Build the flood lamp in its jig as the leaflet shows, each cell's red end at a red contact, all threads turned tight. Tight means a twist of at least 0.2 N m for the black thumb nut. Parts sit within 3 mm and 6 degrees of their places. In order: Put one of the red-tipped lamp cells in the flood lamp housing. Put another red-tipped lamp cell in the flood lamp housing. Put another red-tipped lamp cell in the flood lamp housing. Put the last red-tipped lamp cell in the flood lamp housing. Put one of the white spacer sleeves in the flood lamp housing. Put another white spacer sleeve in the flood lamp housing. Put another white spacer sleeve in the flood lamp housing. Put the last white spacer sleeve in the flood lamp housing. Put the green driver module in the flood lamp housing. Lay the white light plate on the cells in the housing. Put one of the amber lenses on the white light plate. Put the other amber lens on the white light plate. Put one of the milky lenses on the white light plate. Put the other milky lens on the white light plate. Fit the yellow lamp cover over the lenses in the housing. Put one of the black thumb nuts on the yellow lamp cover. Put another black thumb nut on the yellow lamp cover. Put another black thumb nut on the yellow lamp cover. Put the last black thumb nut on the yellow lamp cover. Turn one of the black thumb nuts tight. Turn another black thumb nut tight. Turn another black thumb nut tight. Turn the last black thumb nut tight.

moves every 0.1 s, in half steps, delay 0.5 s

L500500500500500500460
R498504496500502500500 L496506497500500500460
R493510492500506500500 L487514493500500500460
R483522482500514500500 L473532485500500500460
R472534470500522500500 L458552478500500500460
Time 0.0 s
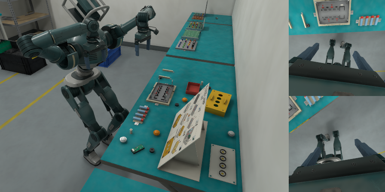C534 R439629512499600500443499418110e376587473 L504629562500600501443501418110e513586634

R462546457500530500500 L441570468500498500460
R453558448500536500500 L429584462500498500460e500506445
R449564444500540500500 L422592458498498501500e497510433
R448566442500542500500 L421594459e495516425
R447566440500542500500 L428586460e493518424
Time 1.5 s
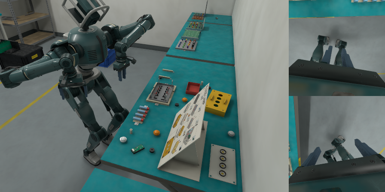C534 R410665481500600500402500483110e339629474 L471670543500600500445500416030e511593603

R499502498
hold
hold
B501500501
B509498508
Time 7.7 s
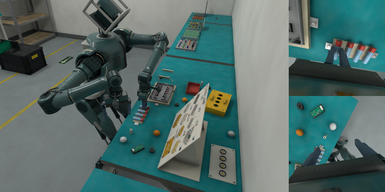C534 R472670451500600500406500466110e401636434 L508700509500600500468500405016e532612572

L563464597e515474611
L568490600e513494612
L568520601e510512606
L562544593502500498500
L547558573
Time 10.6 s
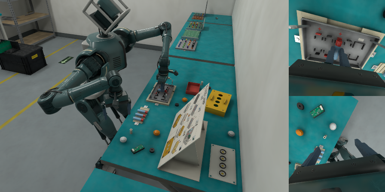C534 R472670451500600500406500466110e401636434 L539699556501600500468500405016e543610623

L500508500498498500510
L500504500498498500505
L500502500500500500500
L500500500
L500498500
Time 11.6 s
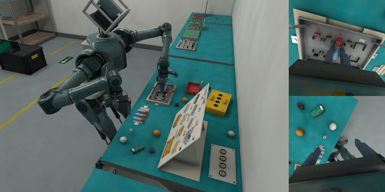C534 R472670451500600500406500466110e401636434 L539701556501600500468500405021e544612622

L453444427500504500500
L442452408e491470408
L436464400500502502500e487476396
L433482394500502502500
L433500392500504500500
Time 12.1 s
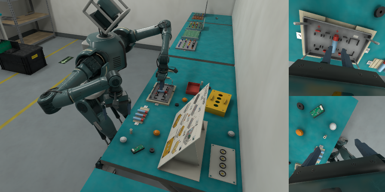C534 R472670451500600500406500466110e401636434 L537691553501600499468500405028e543607622

L433520396
L437536402498502500500
L443544410498502500500
L455546426498502500500e463534420
L468542448498502500500
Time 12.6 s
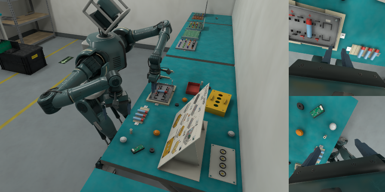C534 R472670451500600500406500466110e401636434 L521682527501600500466500406028e540601598

L482532467
L492522483
L498514492
hold
hold
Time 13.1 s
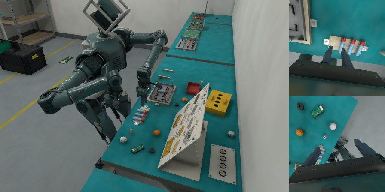C534 R472670451500600500406500466110e401636434 L506692504501600500464501407028e531609571

hold
hold
hold
L502508500500498500500
L502518500500494502500
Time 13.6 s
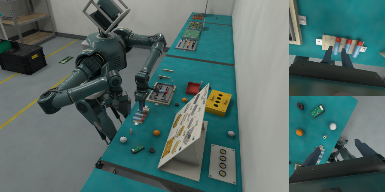C534 R472670451500600500406500466110e401636434 L504696501501600500464500407028e528613566

L502526500500494502500
L502526500500496500500
L502520500
L502512500500498500500
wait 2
L500500500500500500471
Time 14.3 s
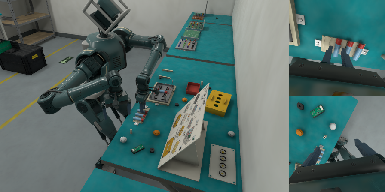C534 R472670451500600500406500466110e401636434 L504700501500600500467500406028e528615565

hold
hold
hold
hold
hold
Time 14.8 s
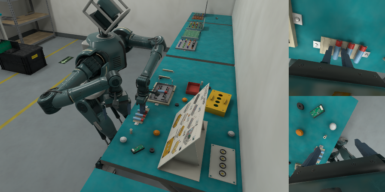C534 R472670451500600500406500466110e401636434 L505702501500600500468500405028e528617565

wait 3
L500502502
hold
hold
L498490502
L501478504
L507464511
L514454524
L525446546
L538442567
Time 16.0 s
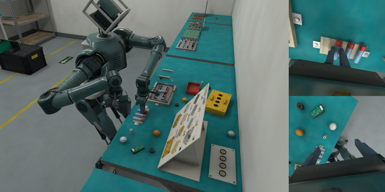C534 R472670451500600500406500466110e401636434 L505702501500600500468500405016e528617565

L548442584e532450589
L551444591
L552452595
L555462598
L558476602
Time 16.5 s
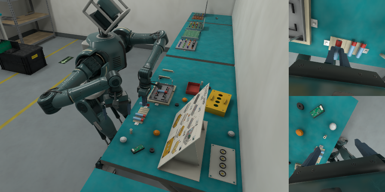C534 R472670451500600500406500466110e401636434 L509691508500600499468499405016e532610572

L561490605e507492613
L561506605502500498500
L560520603
L557536600
L554546594
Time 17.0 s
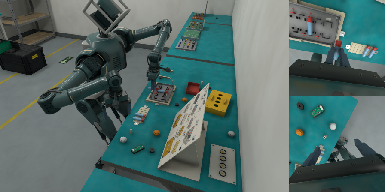C534 R472670451500600500406500466110e401636434 L523678533500600499468499405016e540600599

L542552575e491528568
L531554555e493524543
L519546531e499520523
L509534514e502516508
L503522505e502510502
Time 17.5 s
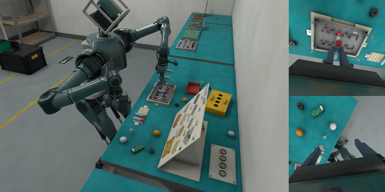C534 R472670451500600500406500466110e401636434 L538683560500600499468499405016e540603629

L500512502e502506500
L500504500e502502498
hold
hold
L500500500
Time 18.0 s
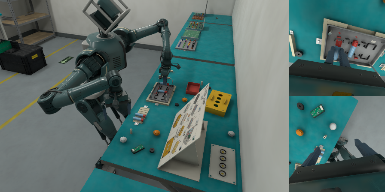C534 R472670451500600500406500466110e401636434 L544694571500600500468500405016e539609639

L500500500498502500500
hold
L500500500500500500500
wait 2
L498504500
L498510500500498500500
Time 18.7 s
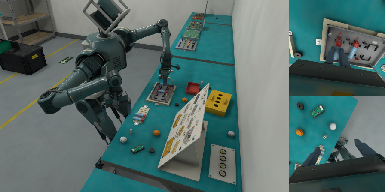C534 R472670451500600500406500466110e401636434 L544695571500600499467499406016e539610639

L498514500
L500514500
L500512500
L500508500
hold
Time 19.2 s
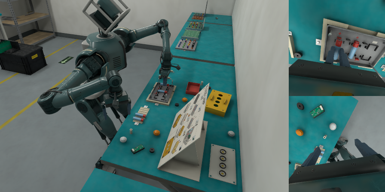C534 R472670451500600500406500466110e401636434 L544696571500600499467499406016e539610639

hold
hold
R506504507500496500460 L500506500
R512510518500490500460 L500510500
R524520534500480500460 L500510500
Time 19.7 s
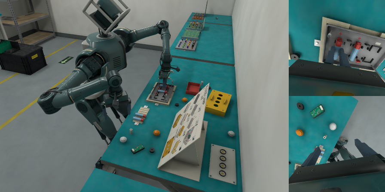C534 R472670451500600500406500466110e401636434 L544699571500600499468500405016e540612639

R535528547500472500460 L500506500500500500510
R547536561498464500460 L500504500500500500505
R555542572498460498460 L500500500
R559546581500458498460 L500490500
R560548585502458500465 L500478500
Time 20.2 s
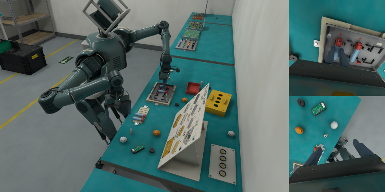C534 R473672454500600500408500461096e402635433 L544701571500600499468499405016e540613639

R559546581502456500500 L500466502500496500500
R556544577502452498500 L498460509500488500500
R548542567502452498500 L494456528500478500500e479474535
R539538553500458498500 L491454549500468500500
R526532535500468498500 L487456571500460500500
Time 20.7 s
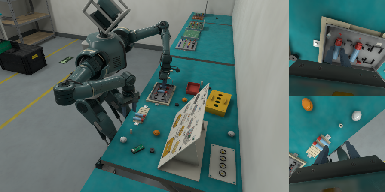C534 R486683472500600499427499432051e423620428 L544700571500600499468500405021e540613638

R515524519502478500500 L485462587500456502500
R508516508502488500500 L481466597500458502500
R503510503500494498500 L480468601500460500500e417540605
L481466605502464500500
R500500500500498500500 L481466607502466502500
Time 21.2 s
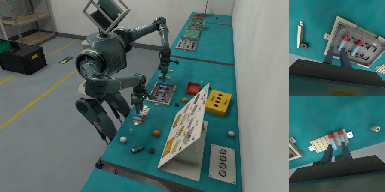C534 R499694489500600499459499409029e455613432 L542688578501600499487499401021e536608646

L481466605502466502500
L482468601502466502500
R500500500 L485472587502468502500
L487476571502472500500
L491484551502480500500
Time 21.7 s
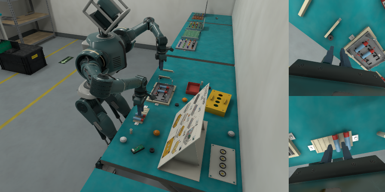C534 R500697491501600500467500406029e459614434 L537679605501600499524499403021e516615674

L494488536502486502500
L499494521500492502500
L500496510
hold
L500500502
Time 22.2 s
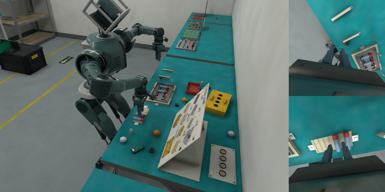C534 R500697491500600500468500405029e459614434 L533672627501600499550499413021e492632687

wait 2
R498510500
R498518500
R498524502
R500526502500498500500
R500520500
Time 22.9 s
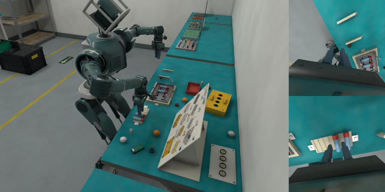C534 R500697491500600500468500405029e459614434 L532670631500600499554499416021e487635688

R500510498
R500504500
hold
hold
R500500500500500500471
